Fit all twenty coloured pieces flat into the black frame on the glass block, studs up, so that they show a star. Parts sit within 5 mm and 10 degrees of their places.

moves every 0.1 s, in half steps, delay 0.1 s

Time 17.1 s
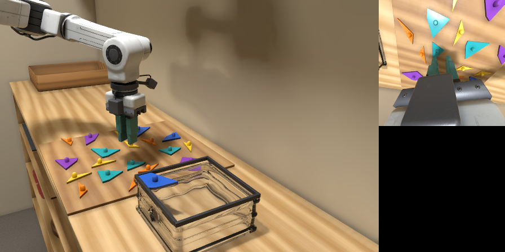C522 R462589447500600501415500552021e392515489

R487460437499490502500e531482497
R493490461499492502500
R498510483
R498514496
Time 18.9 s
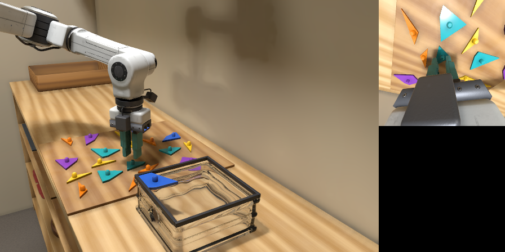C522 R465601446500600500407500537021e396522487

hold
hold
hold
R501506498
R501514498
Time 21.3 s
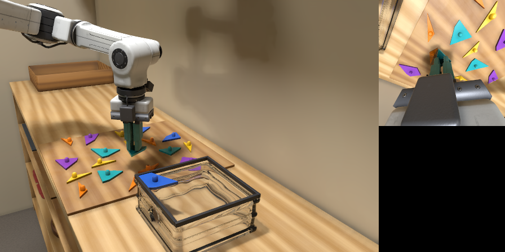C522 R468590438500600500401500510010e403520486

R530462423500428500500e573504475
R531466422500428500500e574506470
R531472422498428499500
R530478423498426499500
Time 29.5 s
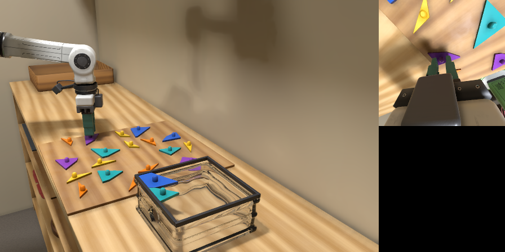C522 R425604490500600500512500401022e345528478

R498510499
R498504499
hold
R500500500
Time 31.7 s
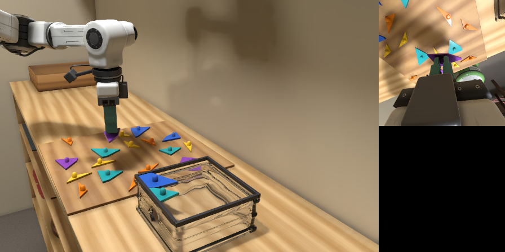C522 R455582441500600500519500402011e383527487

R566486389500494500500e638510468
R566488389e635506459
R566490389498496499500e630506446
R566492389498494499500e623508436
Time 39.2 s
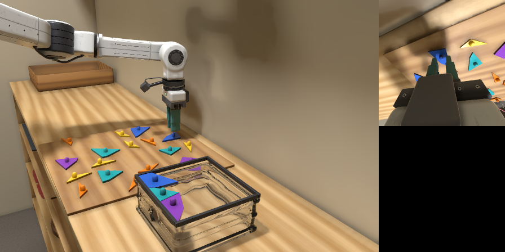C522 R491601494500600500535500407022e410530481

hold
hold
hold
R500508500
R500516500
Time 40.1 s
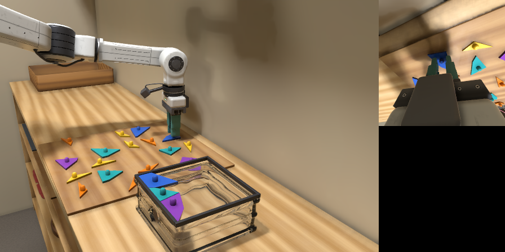C522 R491605494500600500536500407022e411532481

hold
hold
hold
hold
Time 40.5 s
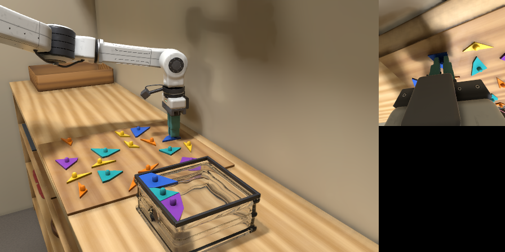C522 R491606495500600500536500407011e411533480

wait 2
R498488499
R500474497
R502456481
R505444460e497474510
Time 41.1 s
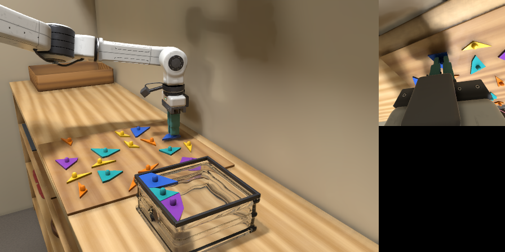C522 R491603494500600500536500407011e410532481

R507440428e501474508
R511442402499498502500e510478503
R513450384
R515458378
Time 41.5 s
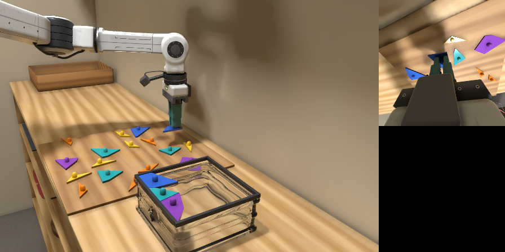C522 R492593483500600500536500407011e410527482

R515466372
R516470371500498500500e545496483
R516474371e556494476
R516478371e557498472
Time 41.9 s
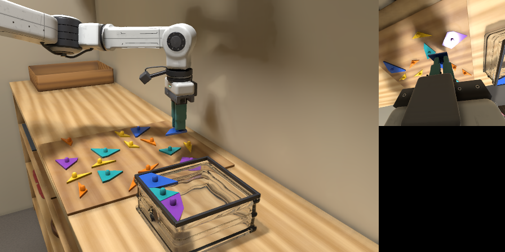C522 R496584454500600500537500407011e418526480

R515482369e563502464
R515484369e568500458
R515486369500498500500
R516490371
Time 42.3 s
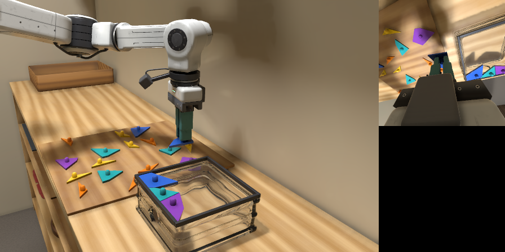C522 R500580426500600501537500407011e432526473

R515494369
R515496369e571500429
R515500372498498499500e568498424
R515504378e562502422
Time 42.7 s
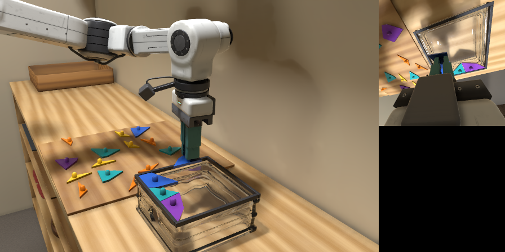C522 R503578399500600501538501408011e447527459

R513510394e550506427
R509516417
R506518448
R503518474
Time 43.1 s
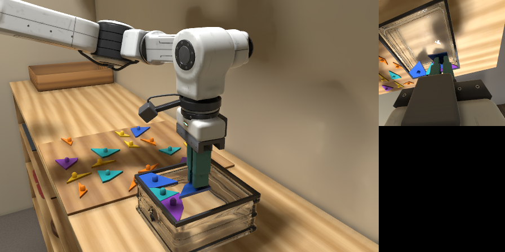C522 R506580376500600500539500408011e459527443

R500510490
hold
R500500500
hold
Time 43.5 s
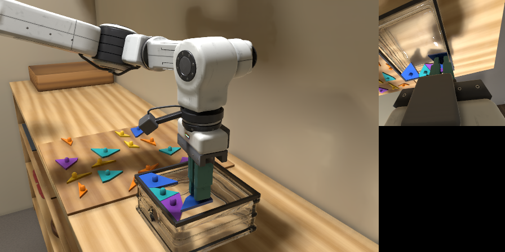C522 R507583373500600500539500408011e460529441

hold
hold
hold
hold
R502498501
hold
R500498500
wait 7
R500504500
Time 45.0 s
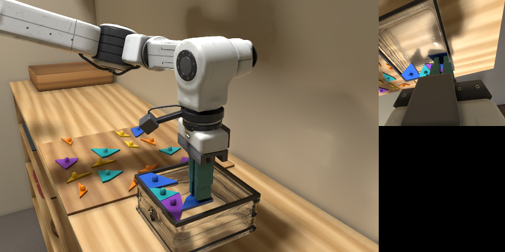C522 R507583373500600500539500408011e460529441

R497508500
R497512500
R500512500
R500512500
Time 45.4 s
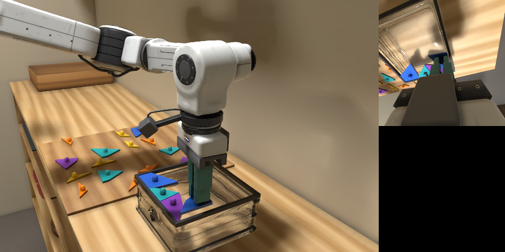C522 R507584373501600500539500408011e459530441

R498510499
R498510499
R497508497
R495504496
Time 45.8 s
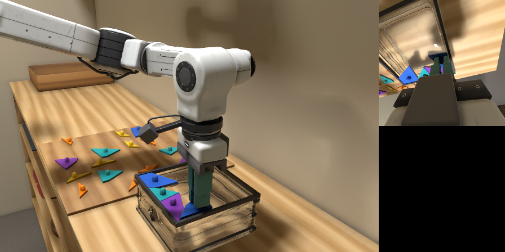C522 R507587373500600500539500408011e459531440

R497502495
R500502497
R500502500
hold
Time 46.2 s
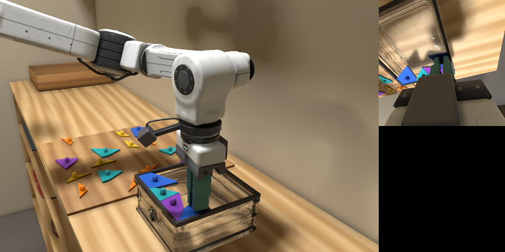C522 R506588372500600500539500408011e459532440

hold
R500500500500500500511
hold
hold
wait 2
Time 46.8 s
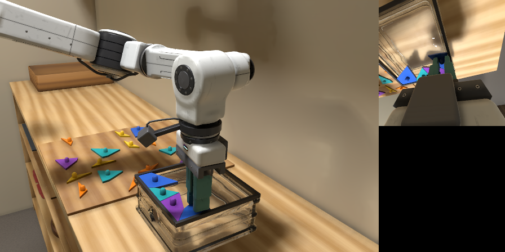C522 R506588372500600500539500408020e459532440

hold
R500488500
R499474504
R495466527500498500500e494480526
R488466558500496500500e480482546
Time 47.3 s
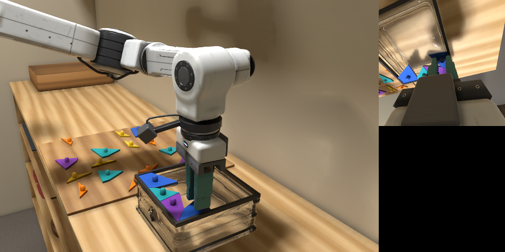C522 R506586372501600500539500408022e459531440

R483474593500494500500e459486572
R480484616499492502500
R478496630500490503500
R478502633502490501500
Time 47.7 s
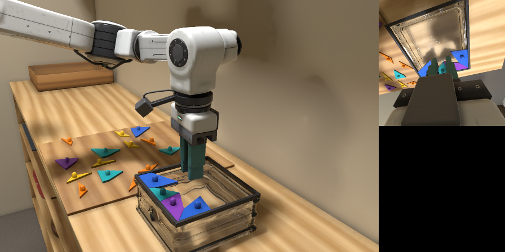C522 R503580390501600500543500410022e451528454

R478508633500492500500e420498574
R477512631500492500500e418496567
R477516631502492501500e419502557
R478520630502492501500e422506547
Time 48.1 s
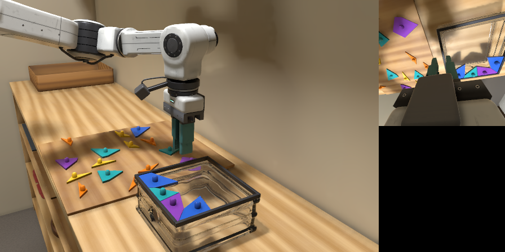C522 R498582418500600500549500413022e433528470

R480524631500490500500e424502541
R480528628500490500500e431502534
R479536626500492500500e437506526
R480544616502494501500e446512518
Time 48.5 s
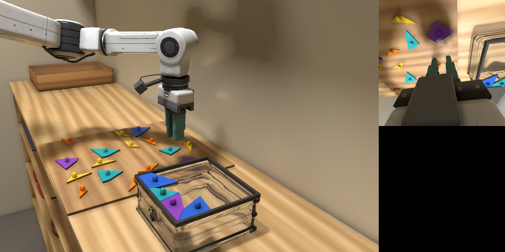C522 R493587446500600500555500416022e417529479

R485550594501494498500e461514509
R489552566501496498500
R493544536
R497532513502498501500
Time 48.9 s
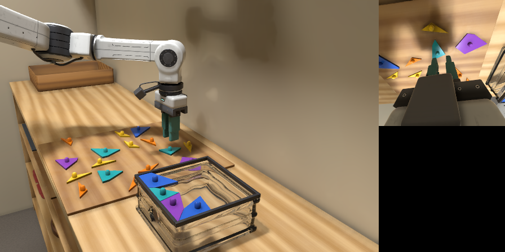C522 R490596465500600500558500418022e408532481

R499516502
hold
hold
hold
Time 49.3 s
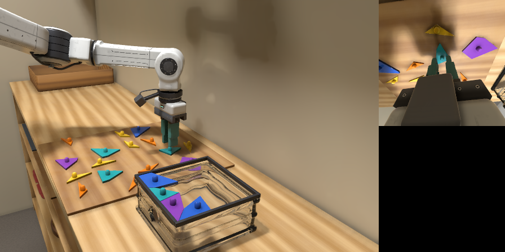C522 R489602468500600500559500419022e408534480

hold
R500506500
R500514500
R501518498
R501516498498500499478
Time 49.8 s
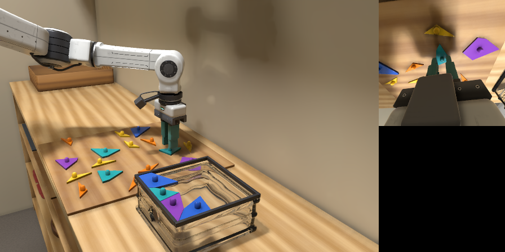C522 R489604468500600500559500419022e408535480

R500510500
R497506500500500500500
R498502499
hold
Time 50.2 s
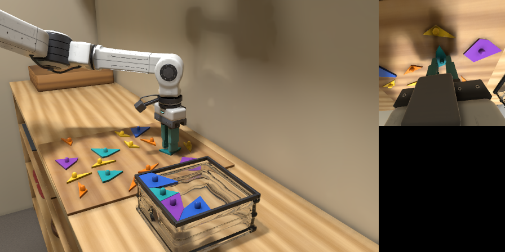C522 R489606468500600500559500419021e408537479

hold
hold
hold
hold
R500488500
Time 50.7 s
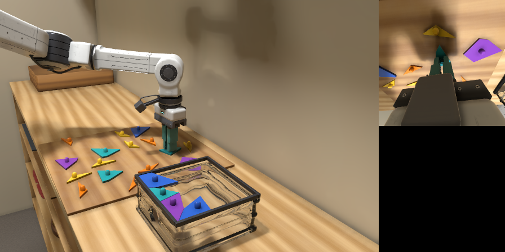C522 R489606468500600500559500419011e408537479

R501474496
R505454481500504500500
R512438461500506500500
R518430432500510500500e536466501
